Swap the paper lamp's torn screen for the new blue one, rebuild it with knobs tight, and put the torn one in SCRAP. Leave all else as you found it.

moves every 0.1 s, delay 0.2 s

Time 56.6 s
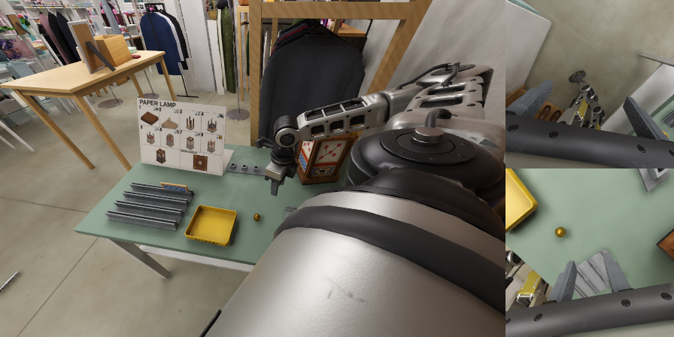C545 R528610337500600500569500573042e596532318 L401566184500600500480500598110e429537122 E450545

R532465519500556499500
R531465519500556500500
R532465518500555500500e509502482
R532465518500555500500e507505487
R532468519500556500500
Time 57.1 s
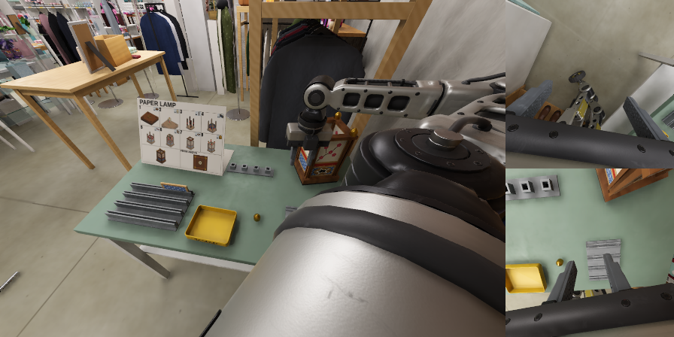C545 R547589348500600500595500468042e605532305 L401566184500600500480500598110e429537122 E450545

R533473520499556500500
R536480521499555500500e502498495
R539489522500555499500e502499495
R541496524500555499500e501500498
R541500525500555499500
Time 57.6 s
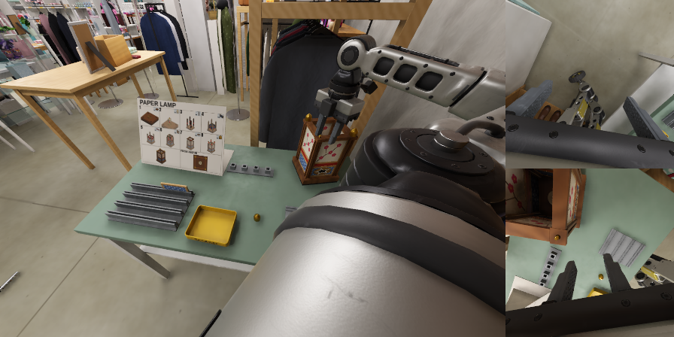C545 R564576358499600499531500405042e607532300 L401566184500600500480500598110e429537122 E450545

R541502525501555500500
R542502525501555499500
R538502522500549499500e497501507
R528502517500538499500
R517501511501524499500
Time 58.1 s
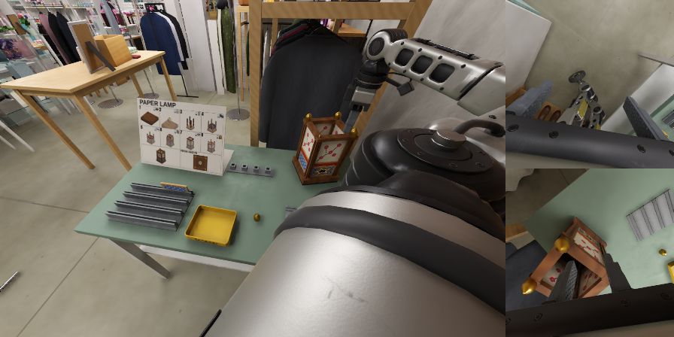C545 R588577371499600499429499430042e606531302 L401566184500600500480500598110e429537122 E450545

R507500505501510499500
R502500501
hold
hold
R500510500
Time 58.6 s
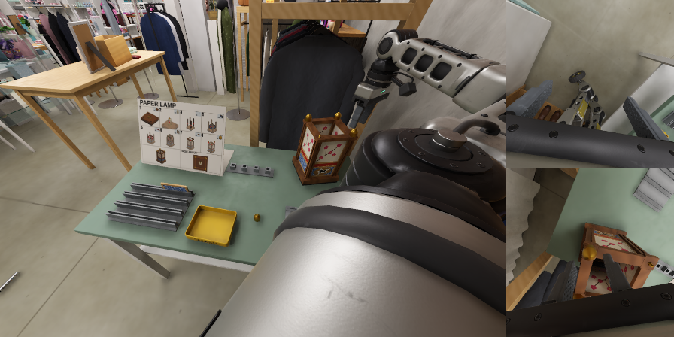C545 R593577374500600500415500447042e605532304 L401566184500600500480500598110e429537122 E450545

R500519499
R500521499
R500518500
R499511500
hold
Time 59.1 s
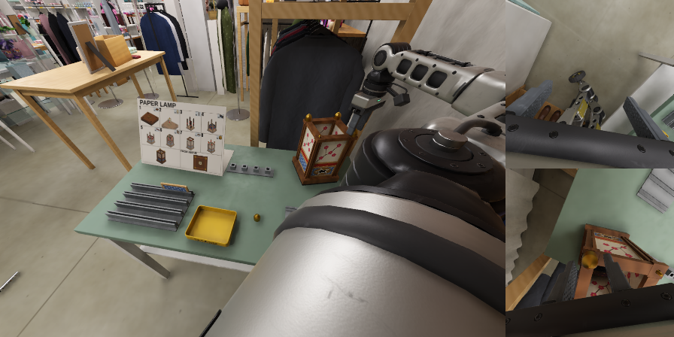C545 R593585374500600500415500447042e606532303 L401566184500600500480500598110e429537122 E450545

hold
R500500500500500500460
R500500500500500500460
R500500500500500500470
hold
